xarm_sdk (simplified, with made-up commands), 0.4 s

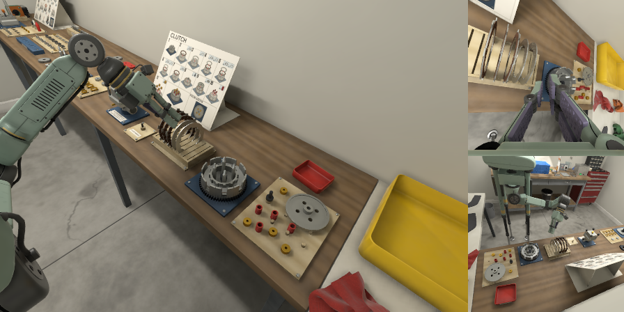R 624 281 176, 56 -36 -74, 24 -79 57, 11. Base. Camera 378 -246 547, 52 54 -66, 76 -64 8
arm.set_servo_cartesian([623.8, 281.4, 175.8, 142.6, -20.5, 32.3])
arm.set_gripper_position(79)
base.move(0.0, 0.0, 0.0)

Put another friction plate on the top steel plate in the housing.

arm.set_servo_cartesian([638.6, 366.4, 167.7, 175.4, -23.5, 10.8])
